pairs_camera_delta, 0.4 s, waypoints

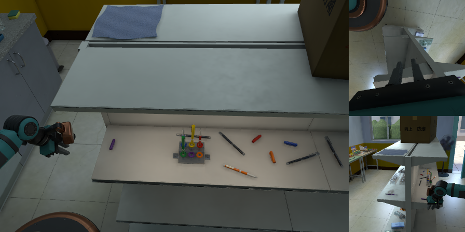R -445 136 1089, 33 43 84, -29 -80 52, 24. Base. Camera 923, -4 -67 -74

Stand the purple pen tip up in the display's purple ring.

position x=+1 y=+0 z=+0 | base forward=+0 left=+10 turn_left=-0.6
